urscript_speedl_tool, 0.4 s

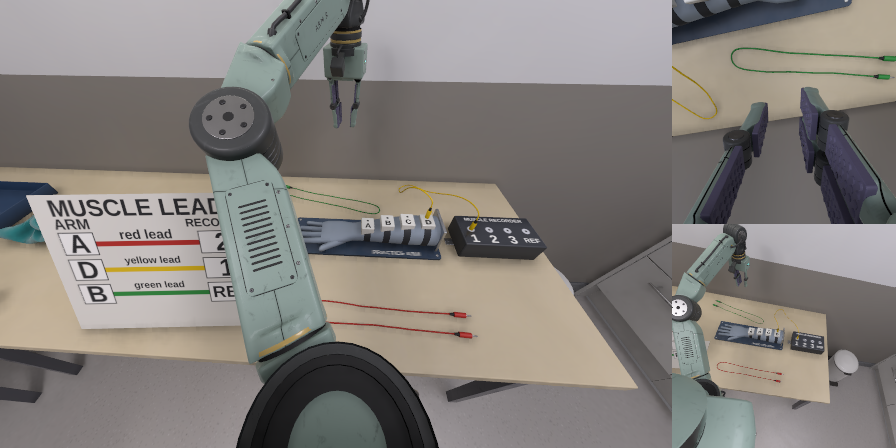R 24 232 584, 3 100 2, -97 2 25, 27. Base. Camera 531, 0 73 68, 100 0 0

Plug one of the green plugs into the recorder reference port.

speedl(in_tool([-0.019, 0.139, 0.070, -0.08, 0.00, -0.74]), a=5)
rq_move(198)
set_base([0.000, 0.000, 0.000])
